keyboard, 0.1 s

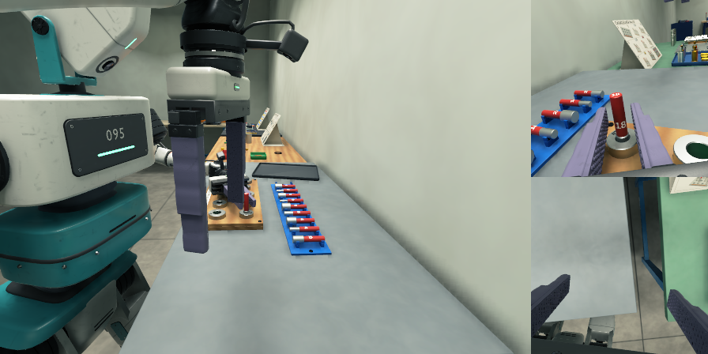R -55 141 311, 0 100 0, -19 0 -98, 128. L -51 303 739, 48 14 -87, -88 0 -48, 31. Base. Camera 367, 1 29 96, 100 -2 0

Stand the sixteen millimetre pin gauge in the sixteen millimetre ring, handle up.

L> r3
